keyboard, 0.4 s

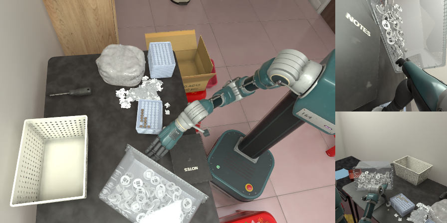R 52 923 363, -51 84 17, -42 -7 -91, 96, tips 15 -37 106, 21 130 107, 4 130 108, -13 131 105, -31 125 83. Camera 949, 9 87 49, 100 -10 0

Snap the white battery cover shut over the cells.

> d16 r29 w2
